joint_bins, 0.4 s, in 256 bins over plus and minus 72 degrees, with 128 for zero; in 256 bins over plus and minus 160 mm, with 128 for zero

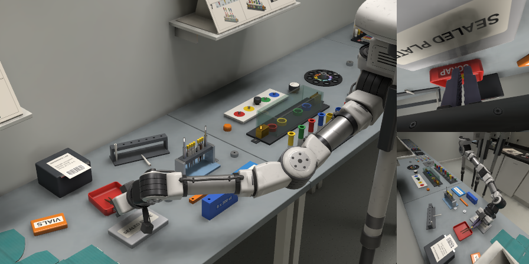R joints -90 69 62 45 -96 -71 -115, 627 626 35, 71 -8 -70, 13 99 1, 6. Torso joints 669. Base. Camera -413 1424 1038, 59 -63 -51, -73 -68 0

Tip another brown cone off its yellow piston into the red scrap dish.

127 128 128 128 128 128 128 0 128 128 128 128
